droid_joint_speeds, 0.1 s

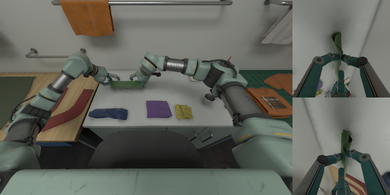R joints 83 15 -88 93 -145 82 84, 606 42 525, 47 26 -84, -82 47 -31, 31, tips 0 -1 143, 13 8 146, -47 27 147. L joints 54 43 -41 102 90 -100 -81, 603 238 526, 47 -26 -84, 81 50 30, 32, tips 0 7 145, 10 -7 145, -47 -27 147. Torso joints 346. Base. Head 0 52. Camera 102 1 973, 62 0 -79, 0 -100 0

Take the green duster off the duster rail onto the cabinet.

[-0.11, 0.05, -0.08, 0.27, -0.22, 0.05, 0.23, 0.80, 0.000, 0.000, 0.000, 0.000, 0.000, 0.000, 0.000, 0.000, 0.000, -0.24, 0.12, 0.01, 0.26, -0.14, 0.13, 0.07, 0.88, 0.000, 0.000, 0.000, 0.000, 0.000, 0.000, 0.000, 0.000, 0.000, 0.000, 0.000, 0.000, 0.00, 0.00, 0.00]
